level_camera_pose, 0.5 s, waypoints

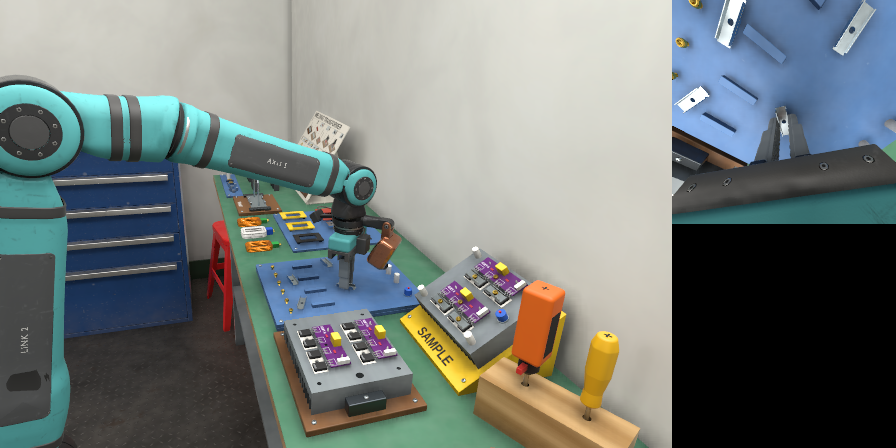R 37 480 905, 0 100 0, 38 0 93, 13. Base. Camera 497, 1 36 93, 100 -3 0
R509620476500600500538500593013 B500500500

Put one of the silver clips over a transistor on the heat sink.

R510612462500600500553500585009
